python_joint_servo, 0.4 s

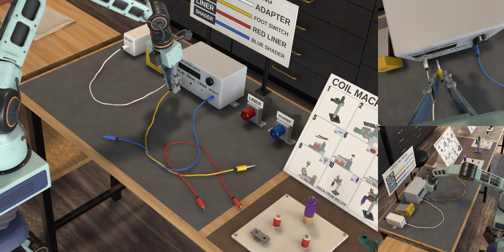R joints -34 53 -49 90 54 45 -33, 654 20 52, 27 0 -96, -3 -100 0, 13. Torso joints 370. Base. Camera -510 -1113 1175, 58 53 -62, 70 -72 5
arm.servo_j([-0.589, 0.921, -0.848, 1.568, 0.951, 0.786, -0.568])
arm.gripper.move(0.013)
torso.move(0.370)
base.move(0.000, 0.000, 0.000)

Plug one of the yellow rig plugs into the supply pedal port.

arm.servo_j([-0.542, 0.943, -0.841, 1.512, 0.943, 0.811, -0.569])
arm.gripper.move(0.000)
